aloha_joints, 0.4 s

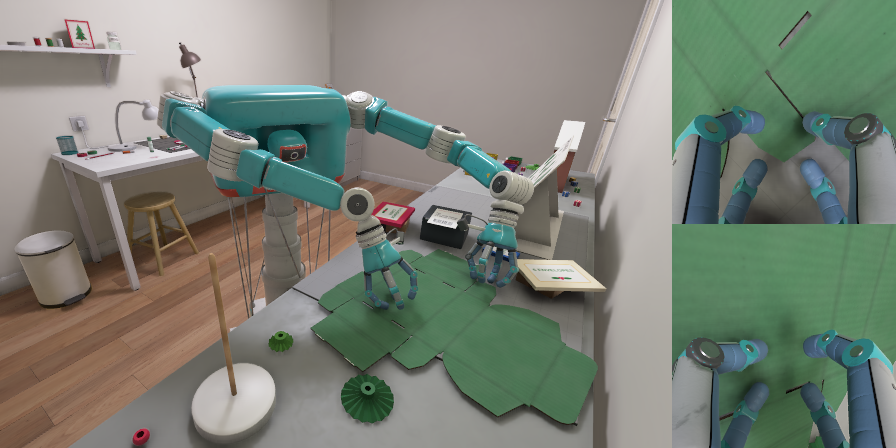R joints 88 4 -89 43 -106 47 -92, 633 71 30, 49 22 -84, 83 -42 37, 41, tips 0 -26 122, 28 0 123, 0 29 123, -26 0 122. L joints 66 46 -59 50 -83 63 -152, 649 308 28, 26 -37 -89, -93 -34 -13, 44, tips 0 28 123, 28 0 123, 0 -29 123, -28 0 122. Torso joints 384. Base. Camera 1085 -283 464, -82 38 -43, 42 91 2
[1.148, 0.805, -1.023, 0.877, -1.450, 1.106, -2.659, 0.35, 0.000, 0.028, 0.123, 0.028, 0.000, 0.123, 0.000, -0.029, 0.123, -0.028, 0.000, 0.122, 1.539, 0.076, -1.559, 0.747, -1.851, 0.825, -1.610, 0.32, 0.000, -0.026, 0.122, 0.028, 0.000, 0.123, 0.000, 0.029, 0.123, -0.026, 0.000, 0.122, 0.384, 0.000, 0.000, 0.000]

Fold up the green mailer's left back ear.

[1.165, 0.775, -1.027, 0.845, -1.451, 1.109, -2.658, 0.35, 0.000, 0.028, 0.123, 0.028, 0.000, 0.124, 0.000, -0.029, 0.123, -0.029, 0.000, 0.123, 1.528, 0.062, -1.562, 0.721, -1.850, 0.817, -1.620, 0.37, 0.000, -0.033, 0.125, 0.029, 0.000, 0.123, 0.000, 0.028, 0.123, -0.031, 0.000, 0.124, 0.384, 0.000, 0.000, 0.000]
